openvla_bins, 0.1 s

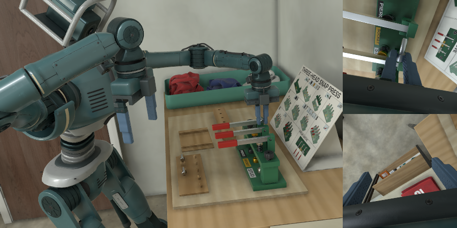R -69 26 800, 12 91 39, 38 -40 83, 110. L 324 23 1267, 12 92 37, 99 -12 -3, 13. Base. Camera 735, -12 -91 -39

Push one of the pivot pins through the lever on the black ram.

128 128 128 128 128 128 255 128 131 129 128 128 128 24 128 128 128
